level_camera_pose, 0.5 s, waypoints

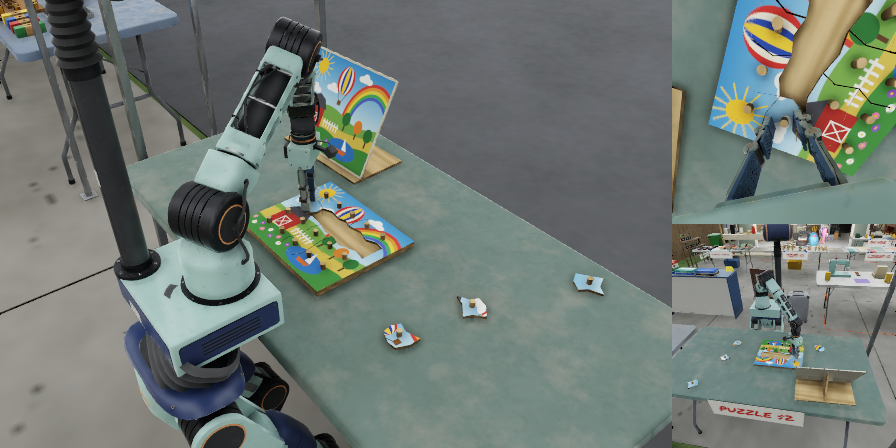R -109 979 1442, 0 100 0, -27 0 -96, 35. Base. Camera 1019, -2 59 80, 100 3 0
R473745610500600500473500404035 B500500500

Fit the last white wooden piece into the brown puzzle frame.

R478733604501600500465500406035
